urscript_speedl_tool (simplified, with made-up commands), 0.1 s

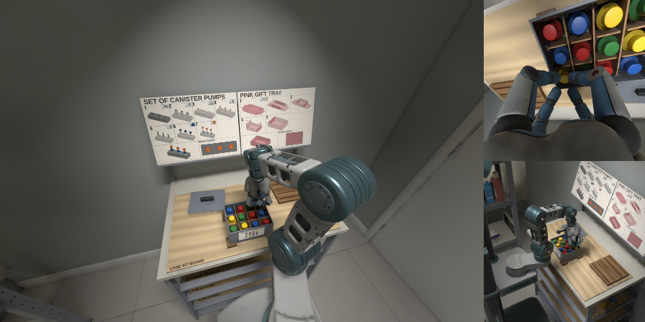R 76 575 476, 11 99 13, -71 -1 70, 25, tips 0 -22 156, 22 0 157, 0 22 156, -22 0 156. Base. Camera 704, 0 60 80, 100 0 0

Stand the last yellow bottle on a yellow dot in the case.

speedl(in_tool([-0.002, 0.000, -0.035, 0.18, 0.09, 1.12]), a=5)
rq_move(208)
set_thumb([0.000, -0.009, 0.007])
set_index([0.000, 0.000, 0.000])
set_middle([0.000, 0.000, 0.000])
set_ring([0.000, 0.000, 0.000])
set_base([0.000, 0.000, 0.00])
